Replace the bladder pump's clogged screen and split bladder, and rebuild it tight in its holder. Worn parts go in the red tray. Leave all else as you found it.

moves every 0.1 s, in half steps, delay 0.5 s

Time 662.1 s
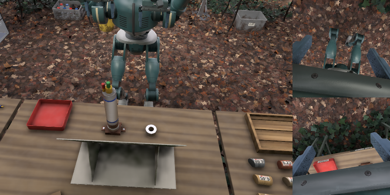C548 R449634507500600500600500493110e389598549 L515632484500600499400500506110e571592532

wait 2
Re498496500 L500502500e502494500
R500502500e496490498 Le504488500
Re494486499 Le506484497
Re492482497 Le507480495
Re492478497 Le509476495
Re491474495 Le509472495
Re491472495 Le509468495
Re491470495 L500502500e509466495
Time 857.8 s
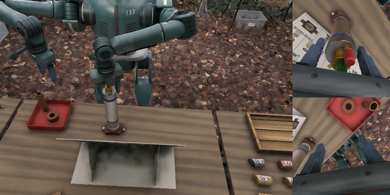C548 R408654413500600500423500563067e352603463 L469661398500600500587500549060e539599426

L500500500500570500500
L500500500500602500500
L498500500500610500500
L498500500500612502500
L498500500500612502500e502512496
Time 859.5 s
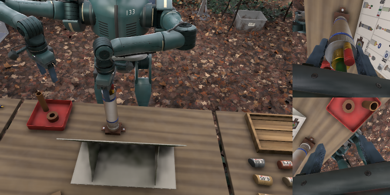C548 R408654413500600500423500563067e352603463 L470661397501600498488499401053e540609423

L500500502504612498500
L500500502502612500500
L500500504502612500500
L500500502502612500500
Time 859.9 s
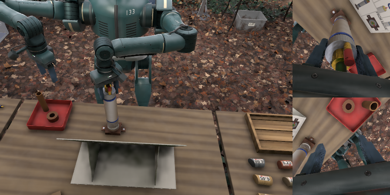C548 R408654413500600500423500563067e352603463 L469661398499600498413499452053e541612422

L498500502502588500500
L500500502502544500500
L500500502
hold
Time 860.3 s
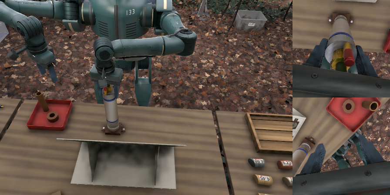C548 R408654413500600500423500563067e352603463 L469661398500600499405500532053e541614422

hold
L500500502500500500515
hold
L500500500
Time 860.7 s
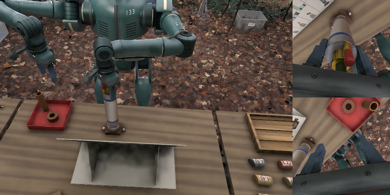C548 R408654413500600500423500563067e352603463 L469661398500600499440501580053e540616421

Le498494500
hold
hold
L500500500500476500500
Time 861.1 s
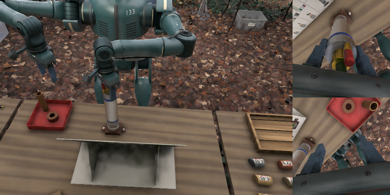C548 R408654413500600500423500563067e352603463 L469661398500600499441501581053e540616421

L500500500500436500500
L500500500500406500500
L500500500500398500500
L500500500500396498500
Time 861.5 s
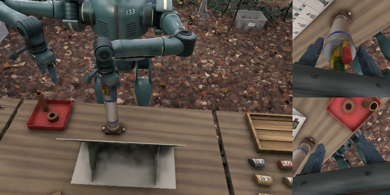C548 R408654413500600500423500563067e352603463 L469661398500600500441500581068e540615422

L500500500500396498500
L500500500500398500500e498484502
L500500500500398500500
L502498500498396500500
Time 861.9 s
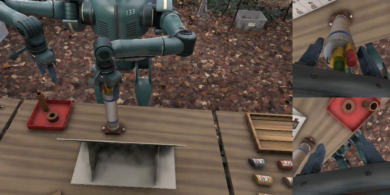C548 R408654413500600500423500563067e352603463 L469661398500600500414500551068e540615422

L500500500498396500500
L500500500500396498500
L500500500500396498500
L500500500500396500500
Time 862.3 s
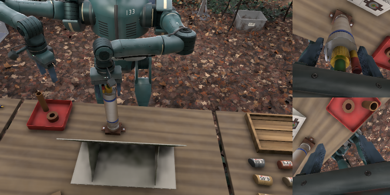C548 R408654413500600500423500563067e352603463 L469662398500600500403500477068e540612422

L500500500500396500500
L500500500500396500500
L500500500498396498500e498480504
L500500500500398498500
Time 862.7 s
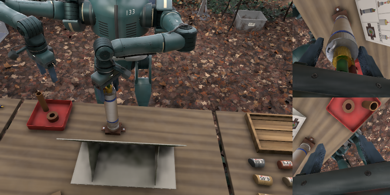C548 R408654413500600500423500563067e352603463 L469661398500600500447500416068e540610422

L500500500500398500500
L500500500500396500500
L500500500500396498500
L500500500498396498500
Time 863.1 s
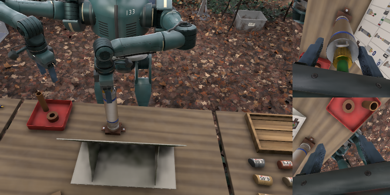C548 R408654413500600500423500563067e352603463 L469661398500600500521500402068e540608423

L500500500498396498500
L500498500500396500500e497476508
L500500500500398500500
L500500500500420500500
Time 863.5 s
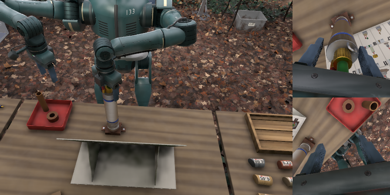C548 R408654413500600500423500563067e352603463 L469661398500600500583500444068e540605424

L500500500500460500500
R500500500
hold
hold
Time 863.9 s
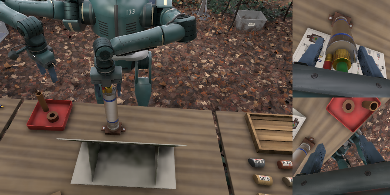C548 R408654413500600500423500563067e352603463 L469662398500600500598500518068e539601425

hold
hold
hold
hold
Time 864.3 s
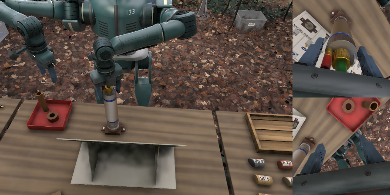C548 R408654413500600500423500563067e352603463 L469661398500600500585500552068e539599426

L500502500500500500460
L500500500500500500460
L500500500500500500460
L500500500500500500460
L500500500500500500490
L500500500500500500490
L500500500500522500490
L500500500500564500500
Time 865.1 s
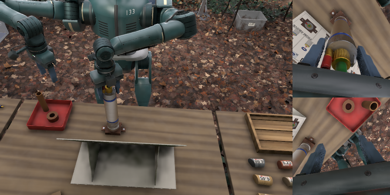C548 R407654413500600500423500563067e352603463 L469662398500600500585500552057e539599426

L500500500500594500500
L500500500500602500500
L498500500500604502500
L498500500502604502500
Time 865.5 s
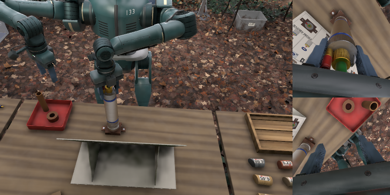C548 R407654413500600500423500563067e352603463 L469662398500600500585500552053e539599426

L498500500502604502500
L498500500502604502500
L498500500502604502500
L498500500502604502500
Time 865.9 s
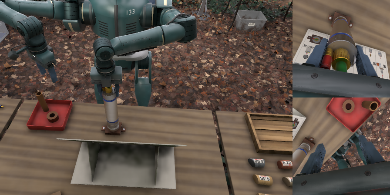C548 R408654413500600500423500563067e352603463 L470662398500600500600500505053e539602425

L498500502502604502500
L498500502504602502500e500508498
L498500502504602502500
L498500502504604502500
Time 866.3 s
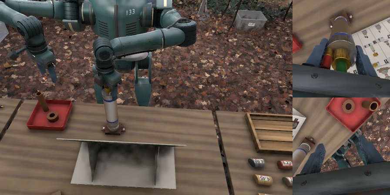C548 R408654413500600500423500563067e352603463 L470662398501600499568499427053e540606423

L498500502504604502500
L498500504504604502500
L498500504504604502500
L498500504504604502500
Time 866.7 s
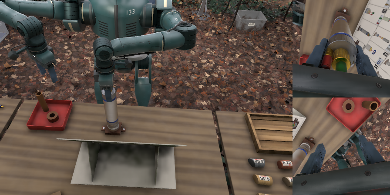C548 R408654413500600500423500563067e352603463 L470662397501600498498498400053e540608423

L500500502504604500500
L500500502504604500500
L500500504504604500500
L500500504504604500500
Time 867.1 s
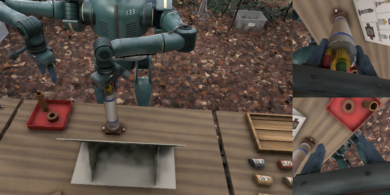C548 R408654413500600500423500563067e352603463 L469662397500600498429499430053e540611422

L500500502504604498500e494502499
L498500502504602498500
L500500504502580500500
L500500504502540500500
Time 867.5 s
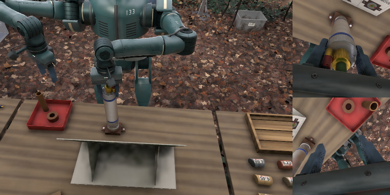C548 R407654413500600500423500563067e352603463 L469662397500600498401499490053e541614422

hold
hold
hold
L500500502502500500515
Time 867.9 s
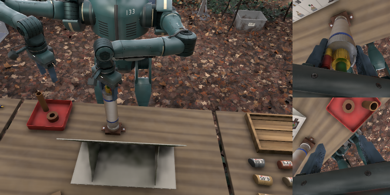C548 R408654413500600500423500563067e352603463 L469662397500600499421500562053e540615422

hold
hold
hold
L500500500500476500500
